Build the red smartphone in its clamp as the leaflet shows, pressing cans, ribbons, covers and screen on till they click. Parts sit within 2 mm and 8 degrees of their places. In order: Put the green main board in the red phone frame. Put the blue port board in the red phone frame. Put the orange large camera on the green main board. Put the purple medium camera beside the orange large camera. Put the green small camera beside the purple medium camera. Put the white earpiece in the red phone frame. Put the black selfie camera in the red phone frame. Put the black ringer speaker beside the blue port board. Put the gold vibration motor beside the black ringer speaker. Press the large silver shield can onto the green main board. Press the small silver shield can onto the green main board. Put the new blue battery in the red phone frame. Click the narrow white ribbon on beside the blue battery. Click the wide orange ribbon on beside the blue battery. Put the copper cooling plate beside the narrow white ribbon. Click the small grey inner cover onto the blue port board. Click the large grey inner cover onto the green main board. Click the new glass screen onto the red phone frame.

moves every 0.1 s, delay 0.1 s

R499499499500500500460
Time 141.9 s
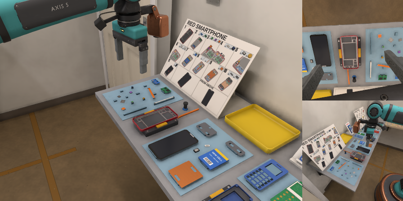C534 R480587424500600500435500576110

R500501502500498500460
R502504505500496500460
R506511514500490500460
R510519523500484500471
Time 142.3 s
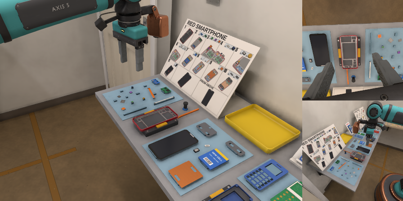C534 R481588425500600500433500574049

R514528533500479500500
R517534540500475500500
R519537544500473500500
R520539546501472500500
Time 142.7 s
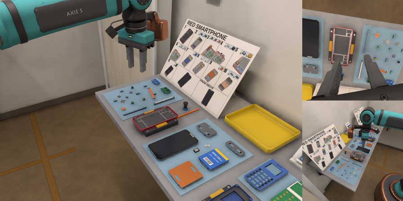C534 R486598436500600499417500556040

R521540547501472500500
R521540547501473500500
R521540548501473500500
R521540548501473500500
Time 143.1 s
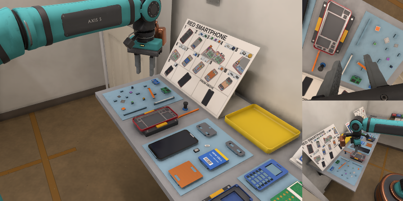C534 R492610451500600500404500530040

R521540548500472500500
R521540547500472500500
R521540548500472500500
R521540547501473500500
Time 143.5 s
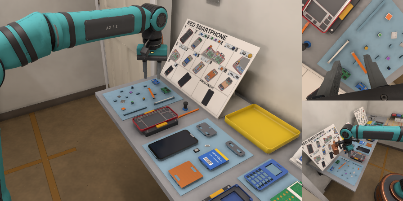C534 R498623466500600499400500500040

R521540547501473500500
R521540547501473500500
R520538545501473500500
R519536543501473499500
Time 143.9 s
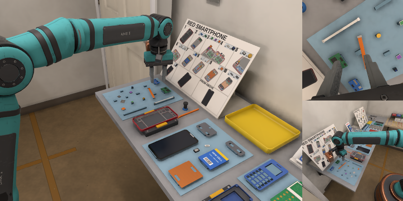C534 R505635481499600500404499472040

R515529535501477499500
R511522526500482499500
R507513516500489500500
R503506508500494500500
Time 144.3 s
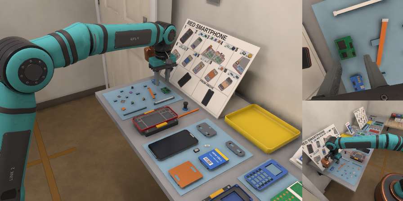C534 R509643490500600500412500453040

hold
R500499500
hold
hold
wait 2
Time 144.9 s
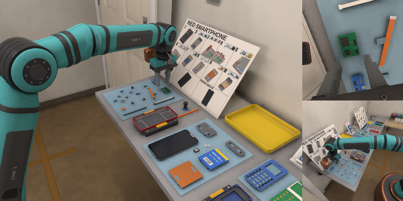C534 R509644491500600500413500450040

R500498498
hold
R499497498
hold
R499498499
hold
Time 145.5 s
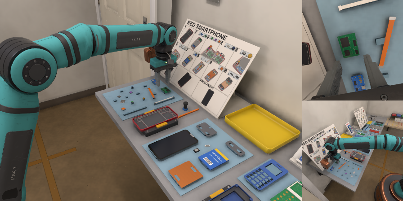C534 R509644491500600500413500450040

hold
R500504500
R500509500
R500513500
R500513500
R500510499
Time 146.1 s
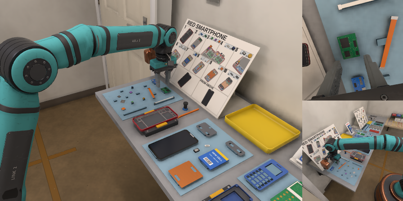C534 R509646491500600500413500450040

R500507499
hold
hold
hold
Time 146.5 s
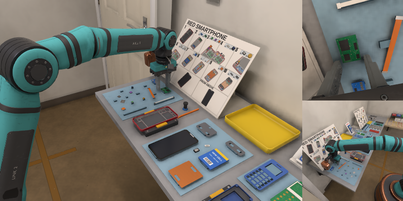C534 R509649491500600500413500450040

hold
R500498499501500500489
hold
hold
R499499499500500500500
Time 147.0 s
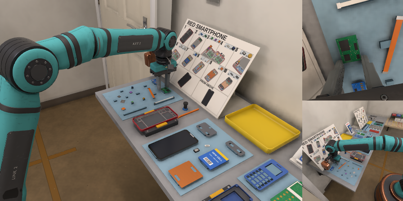C534 R510649491500600500413500450032

R499496500
R499491500
R499484497
R499477491
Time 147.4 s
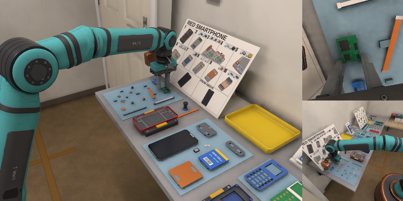C534 R509647491500600500413500450032

R499474480501500501500
R499476467502500501500
R499481454
R499488444502500501500
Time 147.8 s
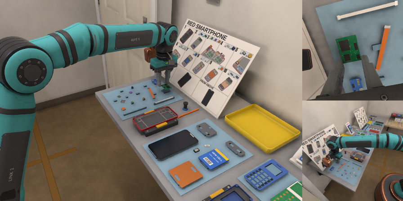C534 R509641484499600502413500450032

R499494438502500501500
R498497435503500502500
R498499433
R497500433503500502500
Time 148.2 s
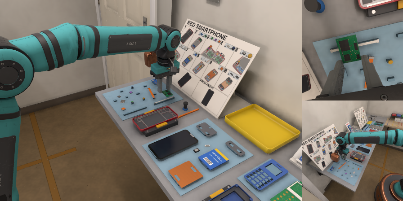C534 R509639465498600504413500450032

R498502435
R498504440502500501500
R498505449502500501500
R498505461
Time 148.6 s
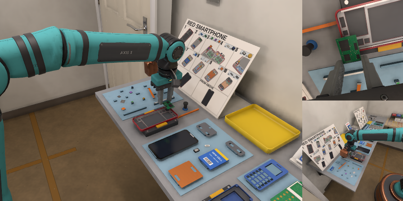C534 R509641446496600507414500450032

R498503475
hold
hold
R499499498
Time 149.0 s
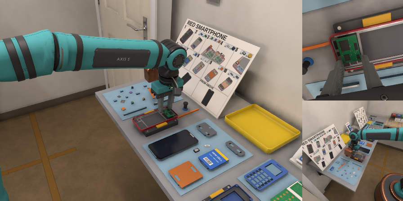C534 R509642440496600508414500450032

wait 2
R498502501
R498505502
R498508502
R498508502
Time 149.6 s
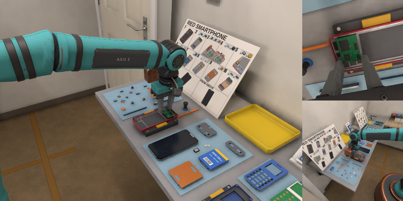C534 R509643440496600508413500450032

hold
R499503500
R500501498
R501500497
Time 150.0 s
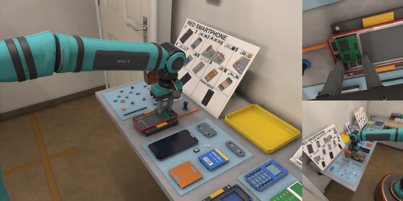C534 R509645441496600508413500450032

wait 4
R499499499
hold
hold
R499499499500500500504
hold
hold
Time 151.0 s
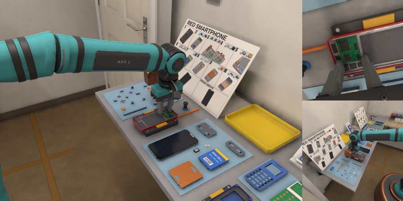C534 R509645440496600508413500450032

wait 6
R499499500
hold
hold
R499495500
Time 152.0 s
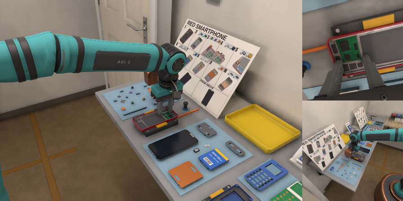C534 R509645440496600508413500450036

R499491501
R498486504
R497483510
R496484523499500499500
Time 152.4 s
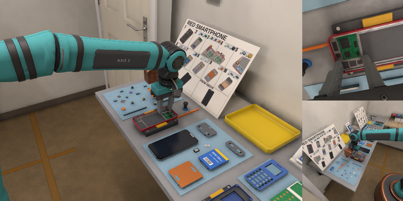C534 R509642441495600508413500450036

R494487538499500499497
R492493555498500499507
R490496567498500499500
R489499574498500499500
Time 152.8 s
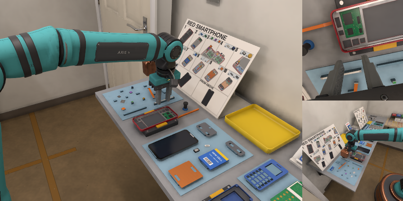C534 R507639452496600506413500450033

R488499577498500499500
R488499578498500499500
R488499579
R488501579498499498500
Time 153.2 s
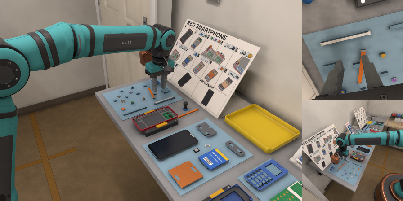C534 R503639478498600503413499450033

R488504578
R489507573
R490510566499500499500
R492510551499500499500
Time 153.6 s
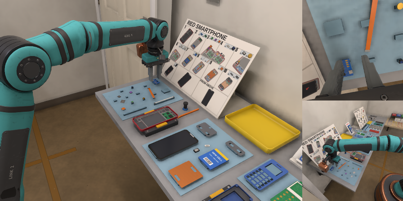C534 R500641499499600501414500450033

R494509537
R496505520
hold
hold
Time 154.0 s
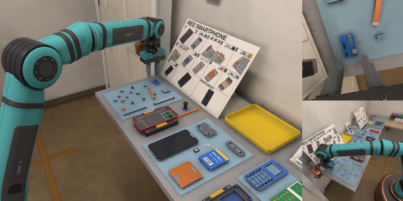C534 R498644511500600500414500449033

R500499500
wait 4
R501498498
hold
hold
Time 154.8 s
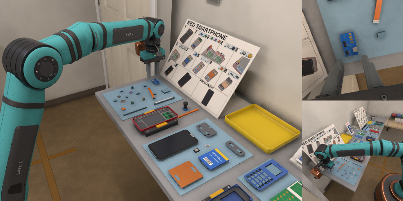C534 R498644511500600500414500449033

R500503498
R500508498
R500512498
R500512498500501500500
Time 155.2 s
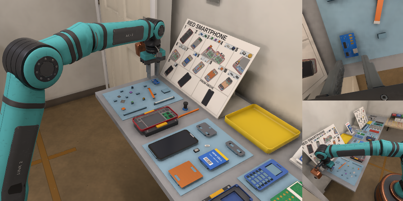C534 R498645511500600500414500449033

R500509498
R500505498
hold
R500501499
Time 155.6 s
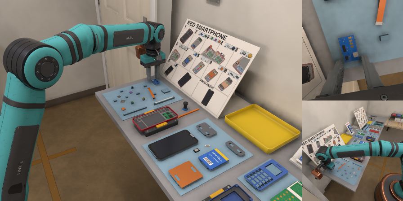C534 R498649511500600500413500450033

hold
R500499499
hold
hold
R500498499500500500490
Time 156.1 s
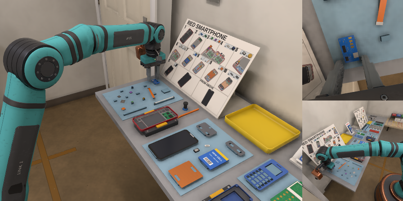C534 R498649511500600500413500450033

hold
hold
hold
R500496499
R500491498
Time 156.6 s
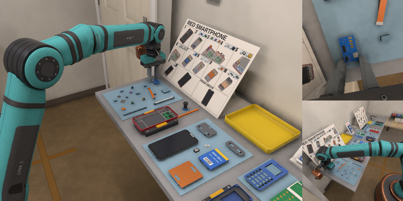C534 R498649511500600500413500450025

R499484495
R498477489
R496474477502500501500
R493476461503500501500
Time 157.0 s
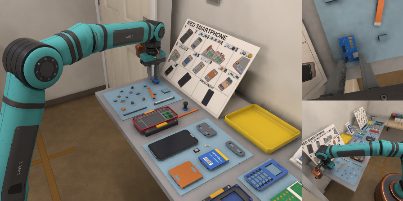C534 R498645509500600500413500450025

R490481445504500502500
R487489433504500502500
R486494426504500503500
R486497422504500503500
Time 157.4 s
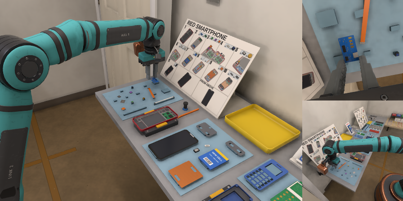C534 R496640496498600504413500450025

R486498420504500503500
R485498420505500503500
R485499420505500502500
R485499420504500502500
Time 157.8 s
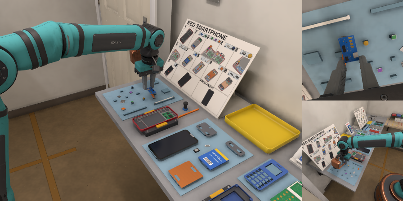C534 R492639470495599509413500450025

R485499421504500502500
R485500421504500503500
R485500424504500503500
R486502428504500503500
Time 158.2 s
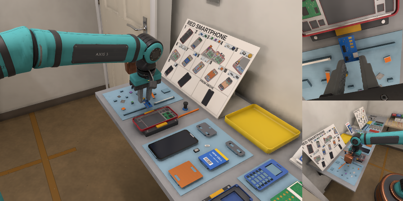C534 R488639449493599513413500450025

R488502439503500502500
R491502454
R494501470501500501500
hold
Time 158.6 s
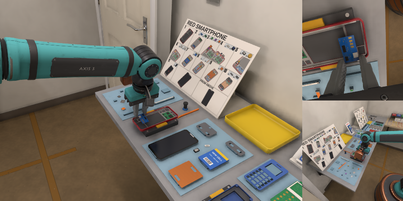C534 R485640429490598518413500450025

hold
hold
hold
hold
hold
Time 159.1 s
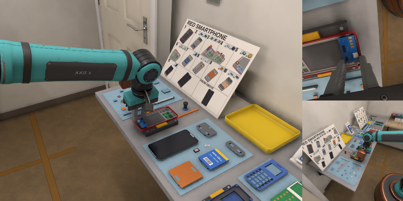C534 R484641425489598518413500450025

R499499500
R498499500
hold
hold
R499499500
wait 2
R499502501
R498504502
R498506502
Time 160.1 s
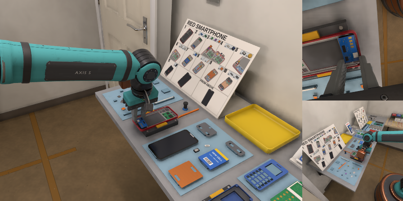C534 R484641425489598518413500450025

R498506501
R499504500
R499503500
R500501499
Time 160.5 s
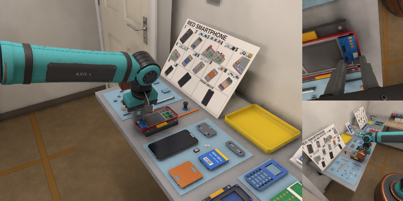C534 R484643426489598518413500450025

R500500498
hold
R500499498
hold
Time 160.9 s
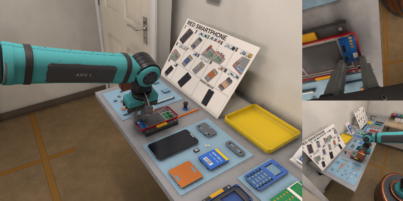C534 R484643426489598518413500450025

hold
hold
R500499499500500500503
hold
hold
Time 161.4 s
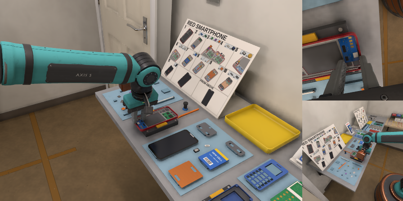C534 R484643425489598518413500450028

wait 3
R499496500
R499493500
R498489501
R496488503499499499500
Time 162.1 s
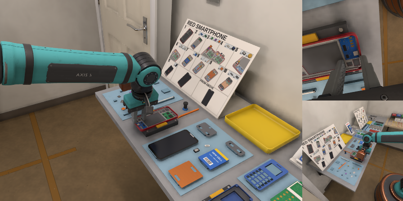C534 R484643425489598518413500450028

R491489512497497498500
R485492522495495497495
R476497537493492495500
R469502549491491494500
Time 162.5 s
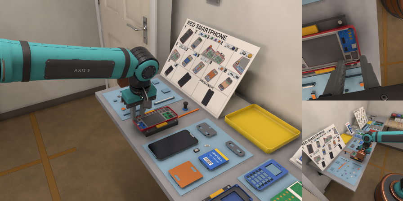C534 R482640428490598516415500448023

R465506554490490493500
R466509553490490493500
R472510543492492494500
R480509531495494496500
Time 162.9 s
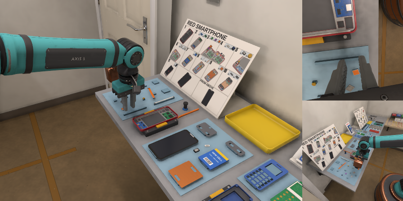C534 R472642445497600503421500439023

R488506518498496498500
hold
R498500502500499500500
R499499500
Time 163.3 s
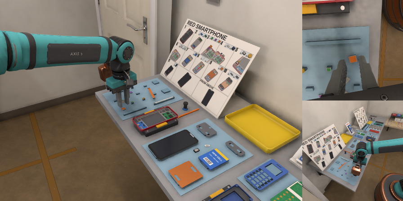C534 R468644451500600500423500436023

hold
hold
R499505499
R500510499
R500514499
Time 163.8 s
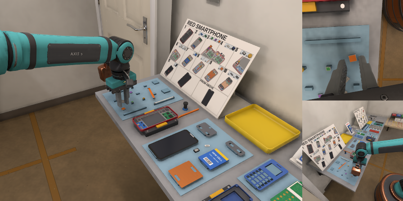C534 R468645451500600500424500436023

R500514499
R499511499
R499507499
R499504500
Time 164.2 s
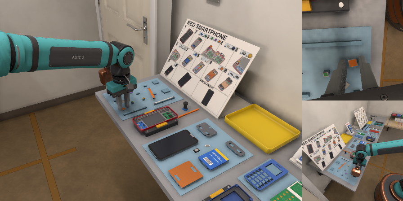C534 R468649451500600500424500436023

hold
hold
R500499499
hold
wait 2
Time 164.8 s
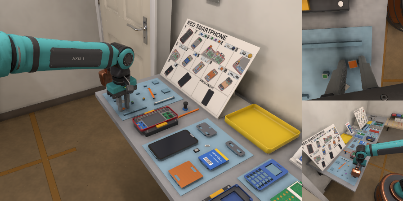C534 R468650451500600500424500436023

R499499499500500500490
hold
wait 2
R500498500
R500494500
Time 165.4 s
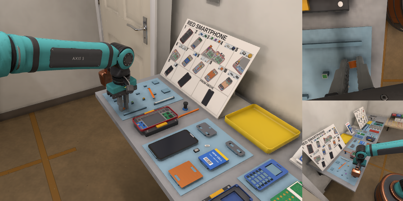C534 R468650451500600500424500436015

R501488499
R505480498501501499500
R512474496501502498500
R526473494502504497500
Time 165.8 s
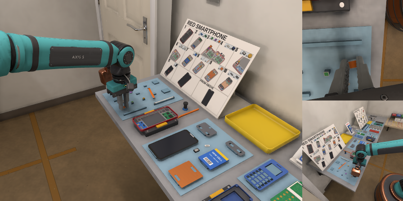C534 R468646451500600500423500436015

R540476492503505496500
R553484489504506495500
R562491488505507494500
R567497486504507493500
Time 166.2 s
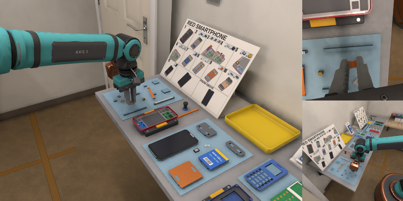C534 R480640449504600503420505440015

R568500486504507493500
R565502486504507493500
R559503488504507493500
R547503489503506494500
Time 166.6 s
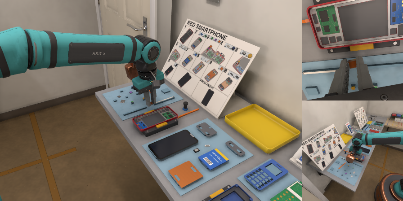C534 R501640445510599507416513446015

R534503492502504495500
R519501495
hold
hold
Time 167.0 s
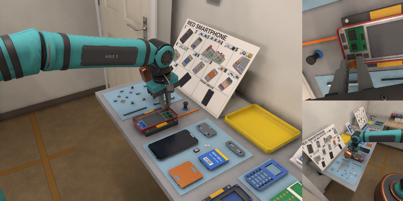C534 R511641443515598509415518451015

R500499500
hold
hold
R499502500
R499506500
